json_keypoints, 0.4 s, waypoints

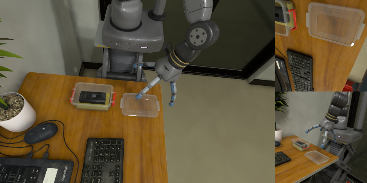R 367 112 139, 6 -37 -93, 65 72 -24, 126, tips 0 -90 112, 90 0 112, 0 90 112, -90 0 112. Camera 688 14 582, -55 9 -83, -2 99 12
{"arm": {"points": [360.0, 155.8, 250.5, 320.3, 58.7, 157.0, 414.6, 164.5, 121.3], "thumb": [0.0, -89.9, 112.0], "index": [89.6, 0.0, 111.9], "middle": [0.0, 89.6, 111.9], "ring": [-89.6, 0.0, 111.9]}}

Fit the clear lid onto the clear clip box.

{"arm": {"points": [370.4, 124.2, 237.2, 298.6, 92.2, 120.8, 443.4, 111.6, 117.8], "index": [89.8, 0.0, 111.7], "middle": [0.0, 89.8, 111.7], "ring": [-89.8, 0.0, 111.7]}}
